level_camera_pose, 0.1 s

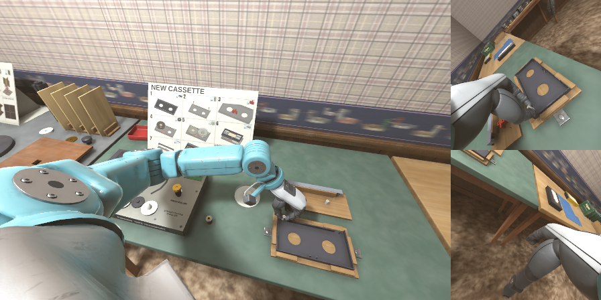R 397 510 -200, -9 99 -9, 69 13 71, 96, tips 15 -12 123, 21 106 124, 4 106 125. L 171 495 271, -1 100 0, -97 -1 24, 0, tips 15 -36 124, 16 -57 125, 6 -44 72. Base. Head 44 41. Camera 1275, 0 66 75, 100 0 0
R599628200491599491569513571096t500500500i500500500m500500500 L543624318499600500403499524000t500500500i500500500m500500500 B500500500 E500500

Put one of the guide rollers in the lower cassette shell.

L543625318t500499500i500501500 E499500
